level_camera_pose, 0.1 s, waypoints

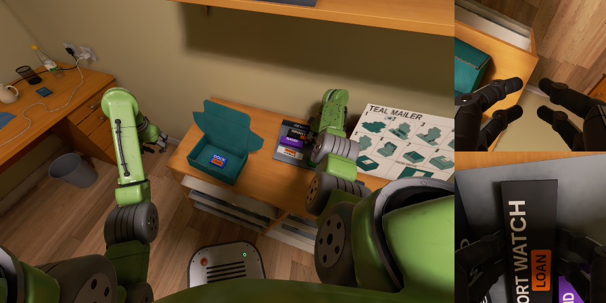R 434 688 549, 0 100 0, -42 0 -91, 44, tips 18 -29 146, 18 31 146, -18 31 146, -18 -29 146. L -281 539 391, -1 98 17, -100 0 -3, 17, tips 18 16 147, 18 -16 146, -18 -16 147, -18 16 146. Base. Camera 1472, 0 83 56, 100 0 0
R608672387500600500458500409044t500500500i500500500m500500500r500500500 L430635348499598517400500497017t500500500i500500500m500500500r500500500 B500500500

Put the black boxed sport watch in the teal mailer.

R607657386500600500458500409029t500511497i500483496m500483496r500518495 L430635348499598517400500497018m500499500
